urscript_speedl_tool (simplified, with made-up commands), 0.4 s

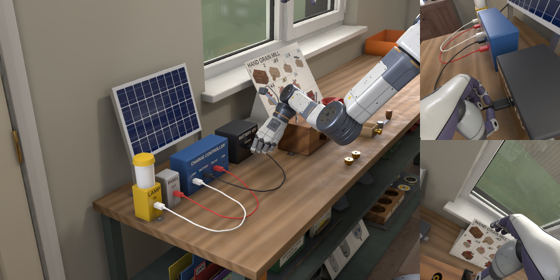R 289 240 1732, 0 100 0, -73 0 68, 96, tips 15 -12 123, 21 106 124, 4 106 125, -13 107 122, -28 104 102. L 131 715 1557, -31 91 27, 52 -8 85, 0, tips 17 -36 105, 19 -58 107, 7 -43 68, -10 -42 60, -21 -40 54. Base. Camera 751, -2 39 92, 100 4 0

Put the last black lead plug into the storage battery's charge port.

right: speedl(in_tool([0.000, 0.000, 0.000, 0.00, 0.00, 0.00]), a=5)
right: rq_move(0)
right: set_thumb([0.000, 0.000, 0.000])
right: set_index([0.000, 0.000, 0.000])
right: set_middle([0.000, 0.000, 0.000])
right: set_ring([0.000, 0.000, 0.000])
right: set_little([0.000, 0.000, 0.000])
left: speedl(in_tool([0.000, 0.000, 0.000, 0.00, 0.00, 0.00]), a=5)
left: rq_move(229)
left: set_thumb([-0.001, 0.006, -0.001])
left: set_index([-0.001, -0.002, 0.001])
left: set_middle([0.000, 0.001, 0.011])
left: set_ring([0.000, 0.001, 0.005])
left: set_little([0.000, -0.001, 0.005])
set_base([0.000, 0.000, 0.000])
